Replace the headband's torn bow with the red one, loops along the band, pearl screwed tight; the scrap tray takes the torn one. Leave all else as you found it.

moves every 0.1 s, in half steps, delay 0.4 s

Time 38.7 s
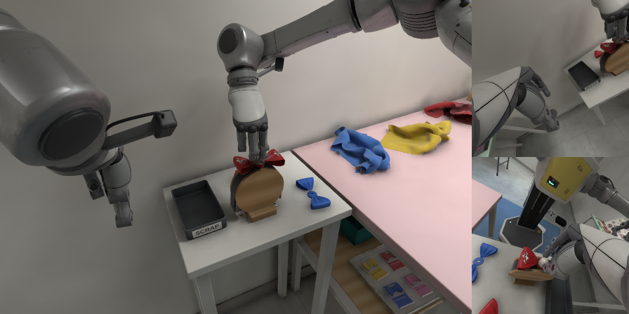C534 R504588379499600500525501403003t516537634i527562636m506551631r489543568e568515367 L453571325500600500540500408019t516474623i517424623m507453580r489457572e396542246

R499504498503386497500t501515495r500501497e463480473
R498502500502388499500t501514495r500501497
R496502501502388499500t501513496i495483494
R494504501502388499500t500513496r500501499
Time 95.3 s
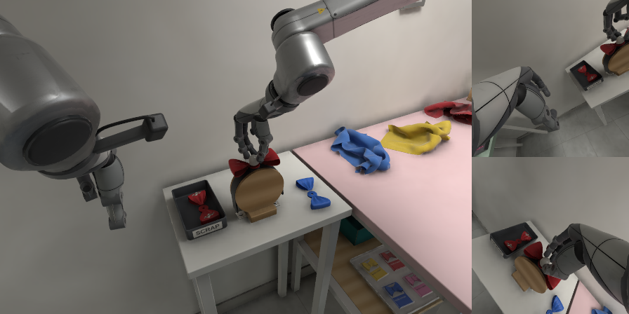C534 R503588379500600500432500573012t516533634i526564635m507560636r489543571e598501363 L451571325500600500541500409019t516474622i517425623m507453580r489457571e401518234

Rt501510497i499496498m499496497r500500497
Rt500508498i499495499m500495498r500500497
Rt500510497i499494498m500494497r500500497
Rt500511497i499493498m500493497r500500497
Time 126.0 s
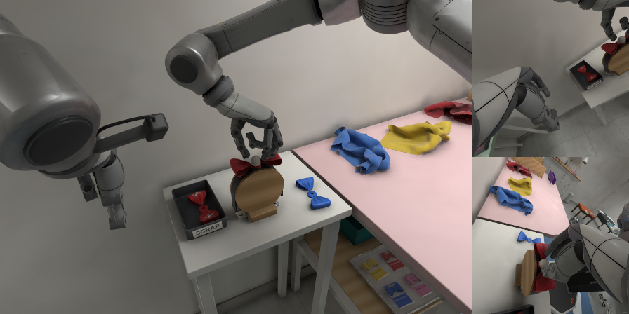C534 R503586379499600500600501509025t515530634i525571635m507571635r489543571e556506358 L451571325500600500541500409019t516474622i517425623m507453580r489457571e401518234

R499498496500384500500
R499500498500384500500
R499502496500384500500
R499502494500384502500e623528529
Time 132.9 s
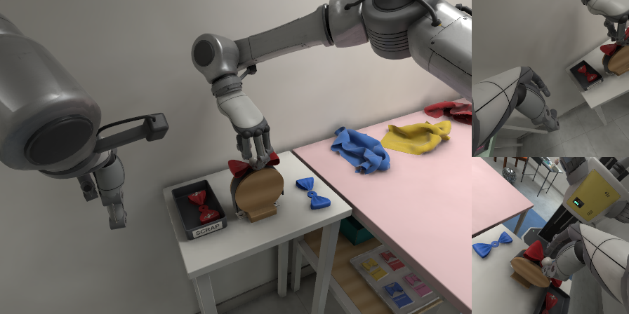C534 R502590378500600500549500413020t516532635i526569636m507569635r489543571e563522368 L451571325500600500541500409019t516474622i517425623m507453580r489457571e401518234

Rt501510497i499496498m499497498r500500499
Rt502520495i498494498m499495497r500500497
R501500496500504500500t503525492i498490496m499492495
R501500496500516500500t502522493i498489496m500491496r500500497
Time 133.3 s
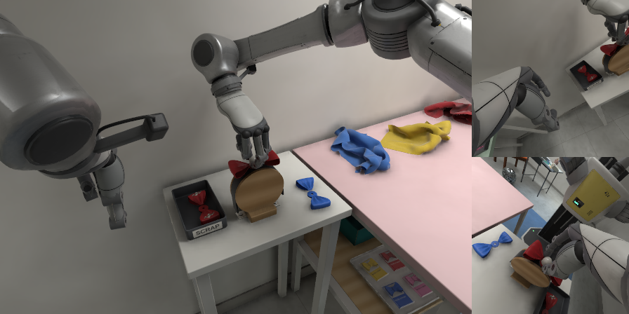C534 R502590378500600500549500413015t516532634i526564636m507564636r489543571e562522368 L451571325500600500541500409019t516474622i517425623m507453580r489457571e401518234

R503502497500530500500t502521493i498488496r500500497
R503502497500536500500t502521493r500500497
R503502497500538500500t502521492r500500497e518510510
R502502499500540500500t502522492r500501497
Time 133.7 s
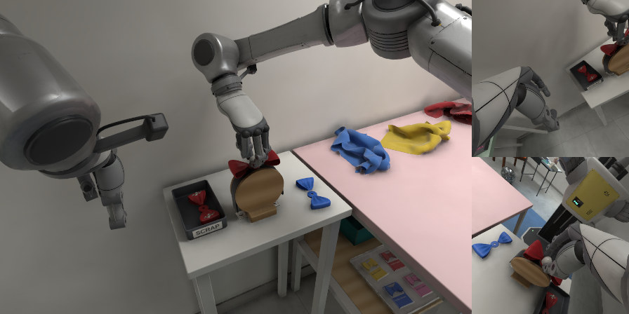C534 R502590379500600500543500410011t516536634i526564635m507563634r489543568e563522369 L451571325500600500541500409019t516474622i517425623m507453580r489457571e401518234

R502502499500538500500t501516494i498493497m499494497
R503504497500524500500t500505499i499498499m500497499r500500501
R501504496t500499500i500501500m500499500r500499502
Rt500499500m501500500
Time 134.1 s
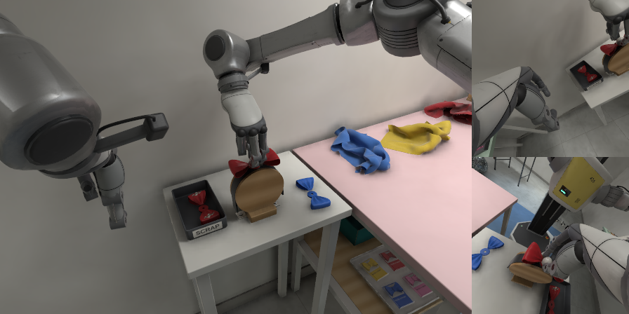C534 R502589379500600500520500402011t516537634i526563635m507564635r489544564e569521370 L451571325500600500541500409019t516474622i517425623m507453580r489457571e401518234

Rt500499500i500502501m500501500
Ri500502500
Rt500498500i500504500m500503500
Rt499496500i500506500m500506500r500500502
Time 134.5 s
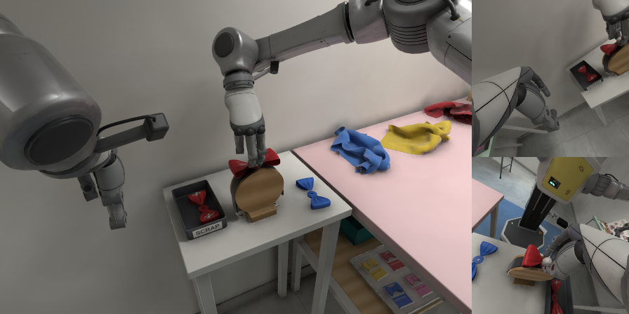C534 R502589379500600500510500400014t516534634i526564635m507565635r489543565e572520371 L451571325500600500541500409019t516474622i517425623m507453580r489457571e401518234

Rt499496500i500504500m500506500r500500504
Rt500498500m500503500r500500504
Rr500500503
Rt500501500m500499500r500500502
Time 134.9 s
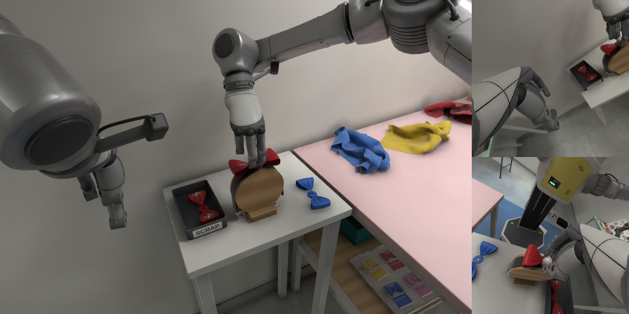C534 R503590379500600500510500400020t515532634i526568636m507568635r489543566e572521371 L451571325500600500541500409019t516474622i517425623m507453580r489457571e401518234

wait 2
R501492496
R501480496
R507466496
R518456494
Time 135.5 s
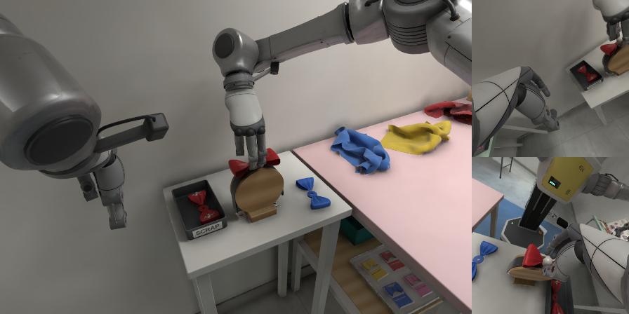C534 R503590379500600500510500400023t515531634i526570635m507571635r489543571e572521371 L451571325500600500541500409019t516474622i517425623m507453580r489457571e401518234

R545456494
R574460493
R596466492
R607468491
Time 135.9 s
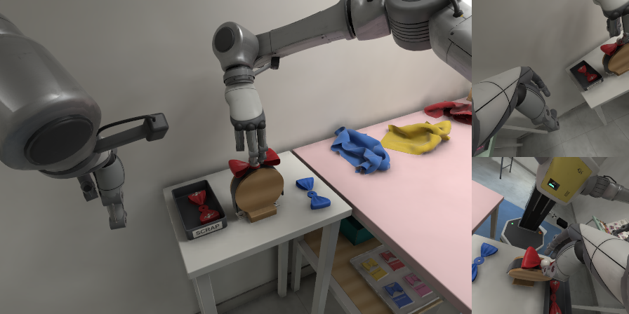C534 R504585379500600500510500400023t515531634i526570635m507571635r489543571e574517370 L451571325500600500541500409019t516474622i517425623m507453580r489457571e401518234

R607472491e593484491
R601476491
R576480491
R551488494
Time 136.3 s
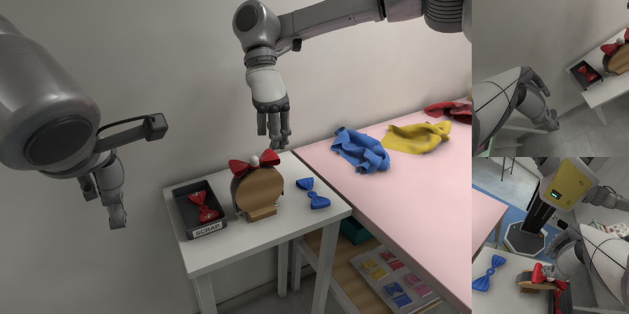C534 R523576378500600501510501400023t515531634i526570635m507571635r489543571e593511369 L451571325500600500541500409019t516474622i517425623m507453580r489457571e401518234

R524494495
hold
hold
hold
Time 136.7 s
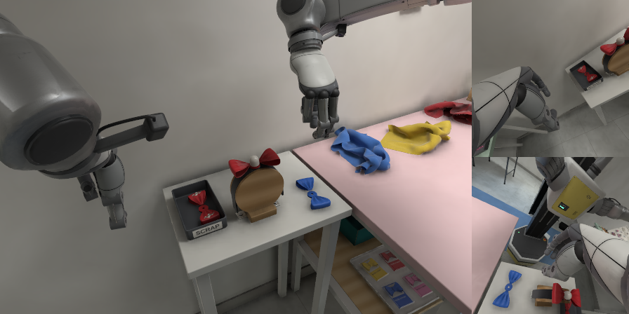C534 R539571377500600500510500400023t515531634i526570635m507571635r489543571e608507366 L451571325500600500541500409019t516474622i517425623m507453580r489457571e401518234

hold
hold
hold
hold
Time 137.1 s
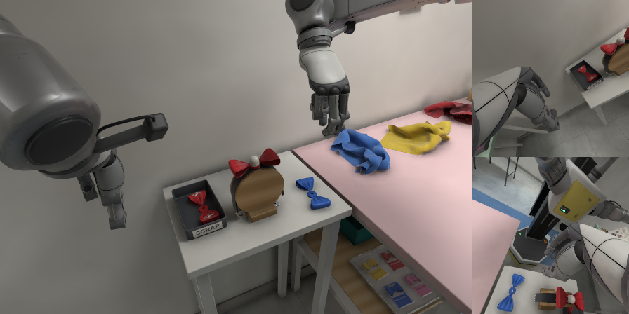C534 R540571377500600500510500400023t515531634i526570635m507571635r489543571e609507365 L451571325500600500541500409019t516474622i517425623m507453580r489457571e401518234

hold
hold
hold
hold
